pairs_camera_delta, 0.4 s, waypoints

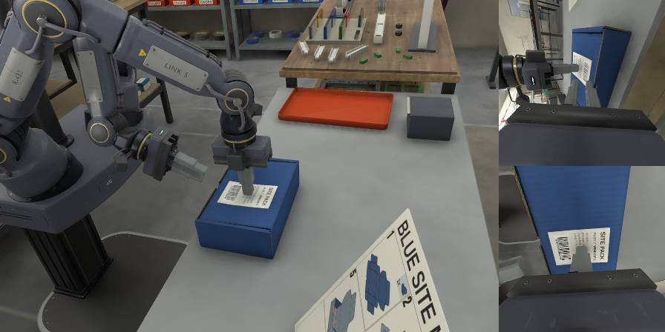R -3 47 855, 12 82 56, 95 7 -31, 0. L -107 16 873, 90 44 -1, -33 70 64, 14. Base. Camera 618, -9 -82 -57

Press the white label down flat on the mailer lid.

R: position x=-1 y=-4 z=-2 rotation rx=+0.0 ry=+0.0 rz=+0.1 grip=+40 | L: position x=+0 y=+0 z=+0 rotation rx=-0.1 ry=+0.0 rz=+0.0 | base forward=+0 left=+0 turn_left=+0.0
